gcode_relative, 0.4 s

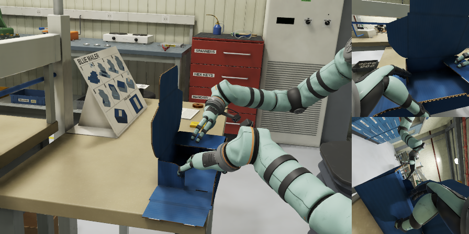R 530 -116 865, 42 36 -83, 0 92 40, 60, tips 13 3 104, 19 75 106, 3 76 105. L 490 89 859, 4 -70 -71, -99 -13 7, 81, tips 12 11 103, 20 -86 105, 2 -95 103. Base. Camera 427 947 1255, 15 -94 -29, -98 -17 4

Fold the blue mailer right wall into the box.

T1 G91 G1 X4.5 Y-3.7 Z-13.7 A-11.3 B-2.8 C-2.8 S46.5
T1 M100 (thumb) -0.1 11.7 0.0
T1 M100 (index) -1.1 3.4 -1.0
T1 M100 (middle) 0.1 -11.5 0.2
T2 G91 G1 X-0.3 Y0.0 Z0.2
